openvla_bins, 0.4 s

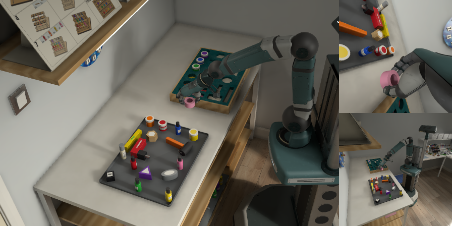R 88 -52 1888, 3 49 87, -100 6 1, 39, tips 15 19 124, 21 73 126, 4 72 125. Base. Camera 1338, -6 -75 -66

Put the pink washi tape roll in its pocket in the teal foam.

175 87 173 132 160 156 64 128 128 128 128 128 128 128 128 128 128 128 128
